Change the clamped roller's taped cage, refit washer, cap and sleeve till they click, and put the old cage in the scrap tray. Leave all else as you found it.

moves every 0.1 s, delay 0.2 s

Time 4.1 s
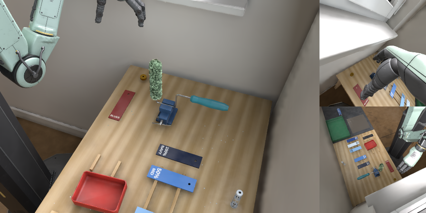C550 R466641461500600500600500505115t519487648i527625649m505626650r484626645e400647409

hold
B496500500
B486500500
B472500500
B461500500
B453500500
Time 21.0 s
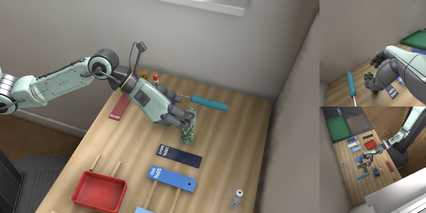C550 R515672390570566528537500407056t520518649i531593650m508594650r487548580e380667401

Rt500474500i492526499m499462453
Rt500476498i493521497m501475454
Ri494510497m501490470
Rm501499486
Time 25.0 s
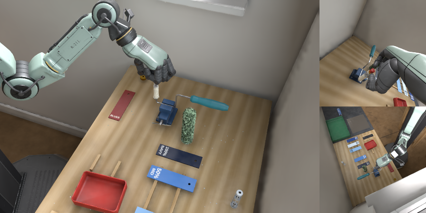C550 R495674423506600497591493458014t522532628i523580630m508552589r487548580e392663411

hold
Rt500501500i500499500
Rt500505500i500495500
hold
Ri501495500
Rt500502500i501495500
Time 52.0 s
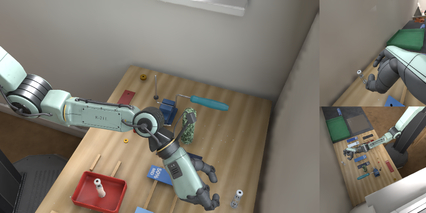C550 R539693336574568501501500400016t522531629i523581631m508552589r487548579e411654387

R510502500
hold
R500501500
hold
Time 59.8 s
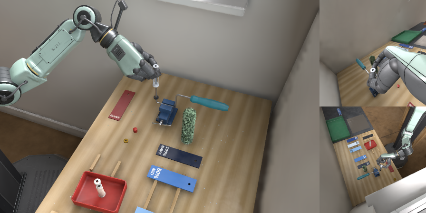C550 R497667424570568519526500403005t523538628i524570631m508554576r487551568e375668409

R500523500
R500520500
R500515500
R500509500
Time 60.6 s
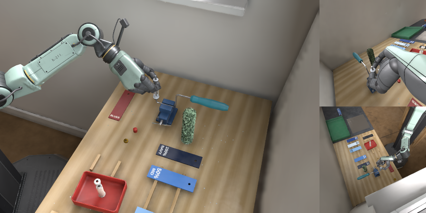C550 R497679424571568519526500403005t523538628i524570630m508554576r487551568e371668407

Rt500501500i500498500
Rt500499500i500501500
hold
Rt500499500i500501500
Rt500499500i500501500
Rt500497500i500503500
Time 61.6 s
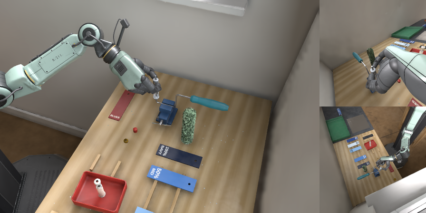C550 R497679424570568519526500403017t523530629i523579631m508553580r487550571e371668407

R497496499t500503500m500500505
R493492498m500500504r500500503
R486484496
R480478493499499501500m500500501r500500501
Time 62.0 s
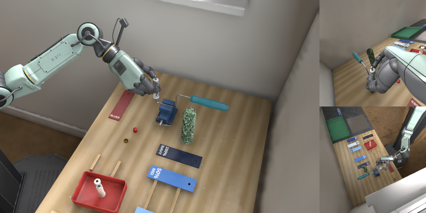C550 R496678424570568519526500403015t523532629i523580631m508552588r487548579e370669407

R478483488498495506500
R479492483497491510500
R482504480495489512500
R486514480494489513500
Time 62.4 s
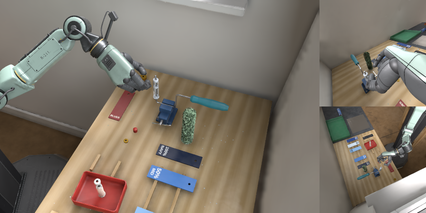C550 R486671419563574522533500406014t523533629i523580631m508552589r487548579e365669404

R489521482494489512500
R491525483494489512500
R492527483494490512500
R493528482493490511500
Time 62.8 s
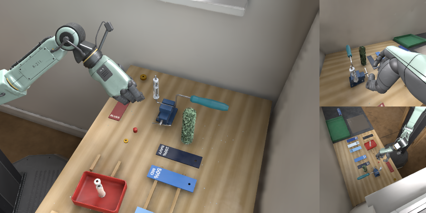C550 R480680411544587524549500413014t523533629i523580631m508552589r487548579e361669402

R493529482492489511500
R493529483491489511500
R494529484491490510500
R494529485491490510500
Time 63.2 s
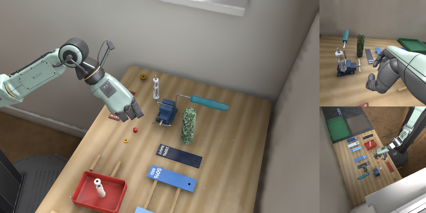C550 R476693403524595520563500422014t523533629i523580631m508552589r487548579e360669401

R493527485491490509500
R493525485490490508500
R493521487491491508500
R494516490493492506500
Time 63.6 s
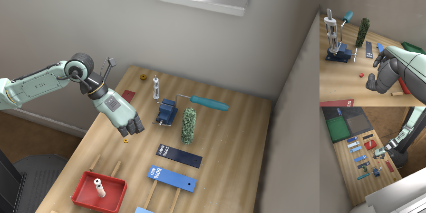C550 R472706395508599508574500433014t523533629i523580631m508552589r487548579e359669401

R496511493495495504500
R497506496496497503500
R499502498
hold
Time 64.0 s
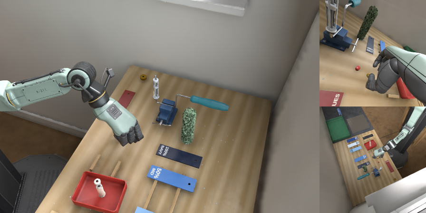C550 R470711392500600500580500440014t523533629i523580631m508552589r487548579e358669401

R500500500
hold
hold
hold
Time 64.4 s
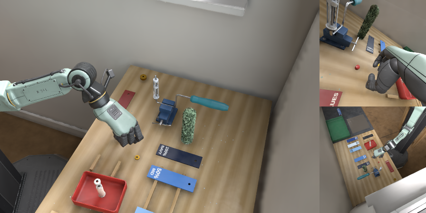C550 R470711391500600500580500440014t523533629i523580631m508552589r487548579e358669401

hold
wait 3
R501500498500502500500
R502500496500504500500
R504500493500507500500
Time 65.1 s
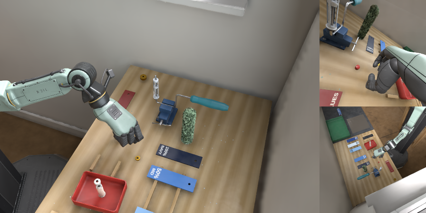C550 R470711391500600500580500440014t523533629i523580631m508552589r487548579e359669401

R506500490500510500500
R509500487500513500500
R509500485500515500500
R510499484500516500500
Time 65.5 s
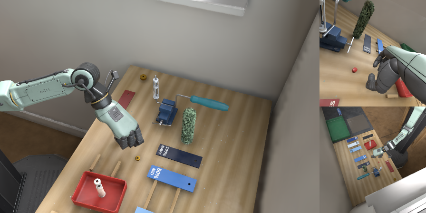C550 R472711388500600500572500430014t523533629i523580631m508552589r487548579e364669401

R510500484499517500500
R510500484499517500500
R510500484500516500500
R509499486500514500500
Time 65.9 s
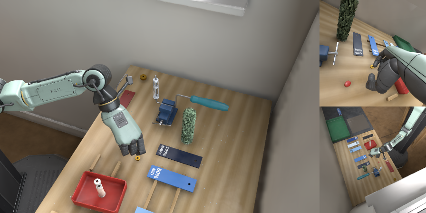C550 R476711381500600500552500415014t523533629i523580631m508552589r487548579e373668401

R507499489500511500500
R504500492499508500500
R503500495499505500500
hold
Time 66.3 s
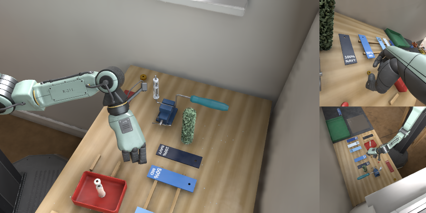C550 R480711375501600500534500406014t523533629i523580631m508552589r487548579e380667401

hold
hold
R500504500
R499509500
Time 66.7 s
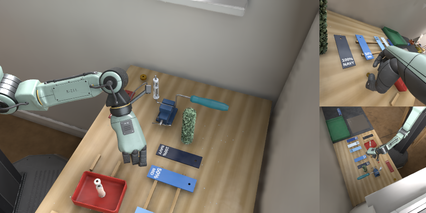C550 R480711374500600500531500405014t523533629i523580631m508552589r487548579e381667401

R499513499
R499515499
R499513500
R499508500
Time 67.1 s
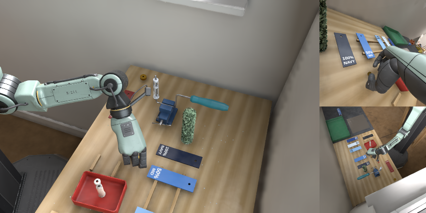C550 R480715374500600500532500405014t523533629i523580631m508552589r487548579e381667401

R500503500
hold
hold
R500500500t500501500i500498500
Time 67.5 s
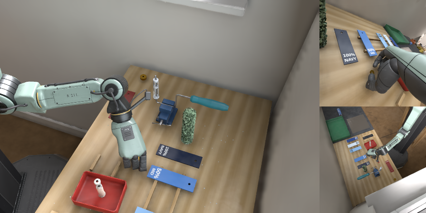C550 R480718374500600500532500405014t523533629i523580631m508552589r487548579e380667401

Rt500504500i501495500
Ri501495500
Rt500504500i501495500
Ri500495500
Ri500495500
Rt499502500i500495500
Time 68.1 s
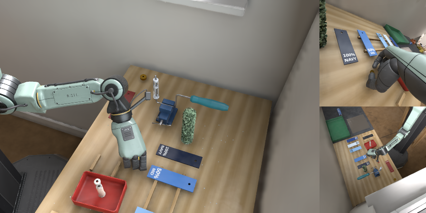C550 R480719374500600500532500405007t523537629i524574631m508552589r487548579e380667401

Rt500502500i501495500
Rt500503500i501495500
Rt500504500i501495500
Rt500501499i500498499
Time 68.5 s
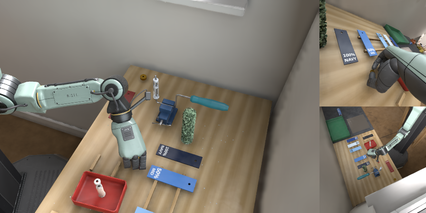C550 R480718374500600500532500405002t522539629i525569631m508552589r487548579e380667401

Rt500503497i500496497m500500497r500501497
Rm500500496r500500496
R500497500t501506498i501495498
R500493500m500500496r500500497
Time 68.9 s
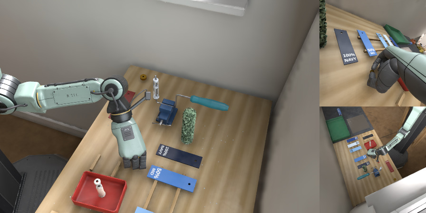C550 R480718374500600500532500405002t522538629i524567631m508552588r487549578e380667401

R500490500m500500496r500500497
R500489500
R500488501t501505498m500500496r500501497
R501486503500498500500t501504499i501496498m500501497
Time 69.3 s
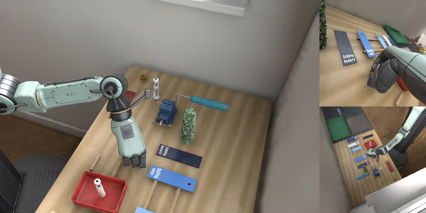C550 R480715374501600500532500405002t522539629i525567632m508552583r487548574e380667401

R501479510500494500500m500501499
R502472519500490501500t501504498m500500501r500501501
R503468526500487501500i500497498m500500502r500500501
R504467529500486500500
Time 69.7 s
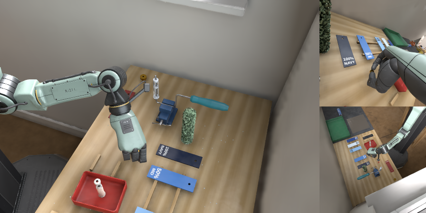C550 R480707377500600500537500407002t522539630i525567632m508553580r487550571e380667402

R505468530501485500500i500496498
R506468531501485500500t500504498
R507468531500485501500t500505498i501495497m500500499r500501499
R508469532500485501500m500500498r500501498
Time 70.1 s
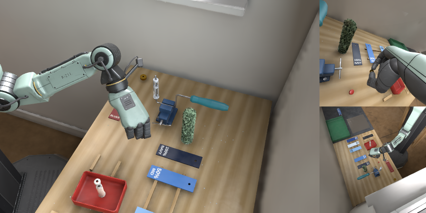C550 R482693390501600500557499418002t523539629i524568632m508553581r487550572e382667404

R510470532501484500500
R511471532501484500500m500500498r500500498
R512472532501485500500
R514473533501485500500
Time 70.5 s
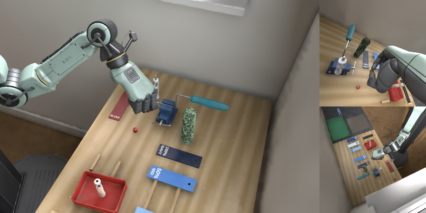C550 R486679404500600500575500433002t522539629i525567631m508553580r487551570e388665407

R516476532500486500500t501504498i501496498
R517480529500487500500m500500501r500500502
R513486520501491500500m500500502
R508491512501494500500t500504498m500500503r500499503
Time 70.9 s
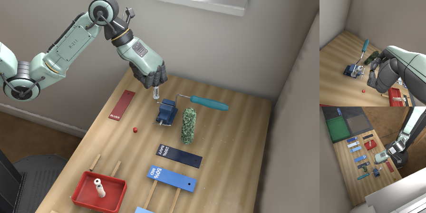C550 R492668418500600499587500451002t523539629i525567631m508553579r487550569e398661412

R504496505
R501499501
hold
R500500500
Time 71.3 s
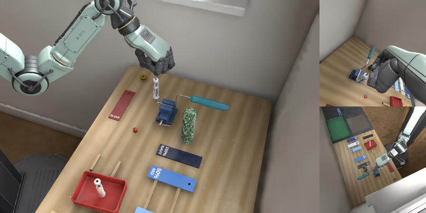C550 R496665423500600500591500458002t522539629i525567631m508553582r487549573e401659413

R500501500
R500504500
R500508500
R500512500
R500514500
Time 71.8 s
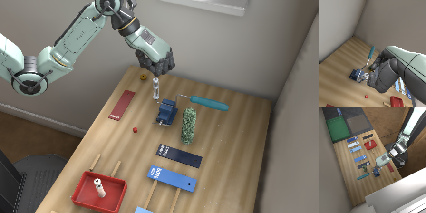C550 R496666423500600500591500458002t522539629i525567631m508553582r487549573e400660413

R500512500
R500508500
R500507500
R500507500
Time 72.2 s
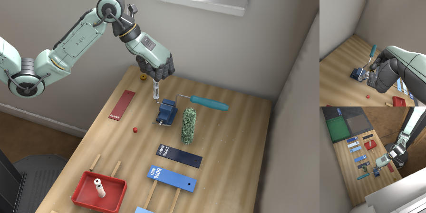C550 R496671423500600500591500458002t522539629i525567631m508553582r487549573e397661412

R500507500
R500507500
hold
hold
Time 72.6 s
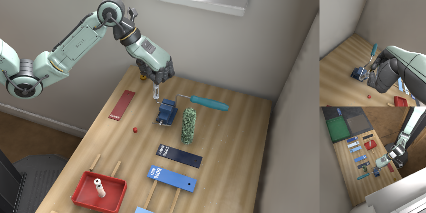C550 R496675423500600500591500458002t522539629i525567631m508553582r487549573e396662411

hold
Rt500502499i500498499
Rt500501500i500499500
Rt500499500i500501500
hold
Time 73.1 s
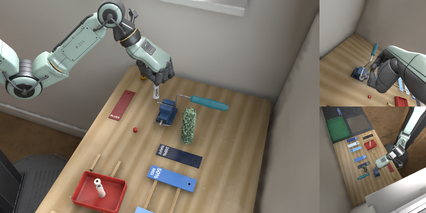C550 R496675423500600500591500458002t522539629i525567631m508553582r487549573e395662411

Rt500498500i500502500
Rt500496500i499507500m500500503r500499503
Rt500494500i499509499m500499505r500499505
Rt500493499i498510499m500500506r500499505
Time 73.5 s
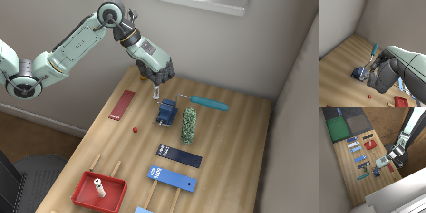C550 R496675423500600500591500458004t522538629i525569631m508553582r487549573e395662411

Rt500496499m500500505r500500504
Rt500499500
R500497500t500501500
R500492500
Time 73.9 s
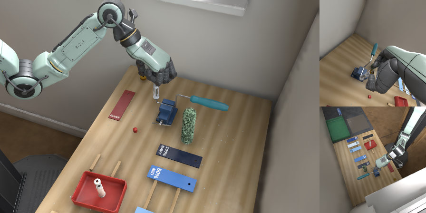C550 R496675423500600500591500458016t522531628i523580630m508553589r487548579e395662411

R499485498t500501500
R496477495500501500500
R491487490500504500500
R484512483500506500500
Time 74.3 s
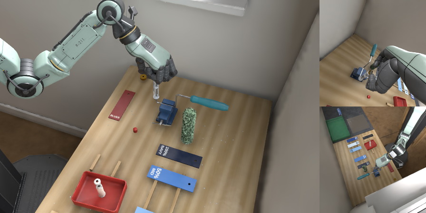C550 R495670422500600500591500458015t522532629i523580630m508553589r487548579e398661412

R481531478500507501500
R482538479500507500500
R483541481500506500500
R484542483499505500500
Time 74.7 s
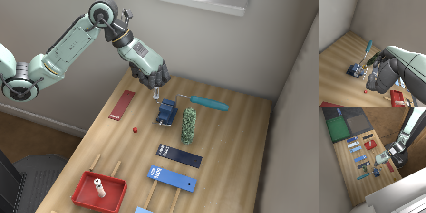C550 R489676415500600500587500450015t522532629i523580630m508553589r487548579e387665408

R485542484499504500500
R485543485500504500500
R486540486500504500500
R487536487500503500500
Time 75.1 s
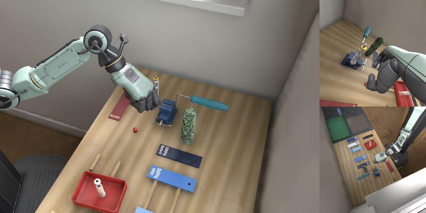C550 R482695407500600500583500444015t522532629i523580630m508553589r487548579e374668404

R490528490
R493519494500501499500
R497510497
R499503499500501500500
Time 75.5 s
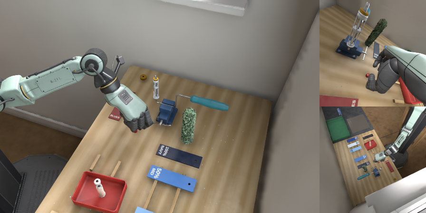C550 R477709402500600500581500441015t522532629i523580630m508553589r487548579e366669402

R500500500
hold
hold
R500503500
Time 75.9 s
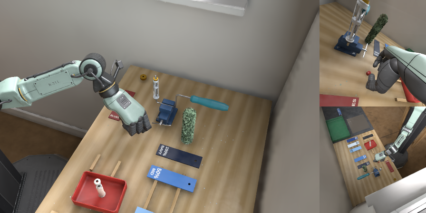C550 R476711402500600500580500440015t522532629i523580630m508553589r487548579e366669402

R500508499
R500514499
R501517499
R501514500
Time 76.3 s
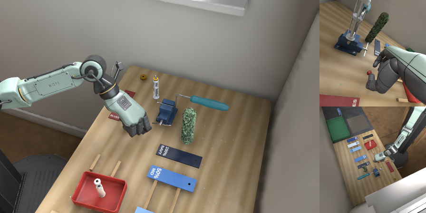C550 R476714402500600500580500440015t522532629i523580630m508553589r487548579e365669402

R500509500
hold
hold
R500500500
